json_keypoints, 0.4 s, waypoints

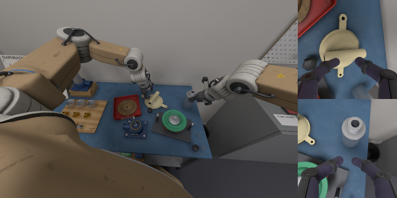R 529 10 161, 41 24 -88, 54 -84 2, 15, tips 0 -16 146, 0 16 147. L 484 280 112, 42 0 -91, 90 12 42, 28, tips 0 23 146, 0 -22 147. Base. Head 32 50. Camera 88 42 605, 54 34 -77, 53 -85 0
{"right": {"points": [480.7, -18.6, 266.8, 520.0, 24.7, 160.5, 538.8, -4.7, 161.3], "thumb": [0.0, -15.9, 146.1], "index": [0.0, 15.6, 146.7]}, "left": {"points": [433.7, 280.3, 220.4, 505.9, 282.8, 121.6, 462.6, 277.2, 101.5], "thumb": [0.0, 22.6, 146.2], "index": [0.0, -22.2, 146.9]}, "base": [0.0, 0.0, 0.000], "head": [0.559, 0.870]}

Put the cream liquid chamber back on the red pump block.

{"right": {"points": [480.5, -18.2, 266.9, 520.0, 24.7, 160.6, 538.6, -4.4, 161.4], "thumb": [0.0, -15.7, 146.1], "index": [0.0, 15.8, 147.0]}, "left": {"points": [454.7, 275.2, 225.4, 514.8, 289.6, 118.8, 468.8, 261.6, 103.8], "thumb": [0.0, 27.6, 146.2], "index": [0.0, -26.2, 146.9]}, "base": [-0.2, 0.3, 0.000]}
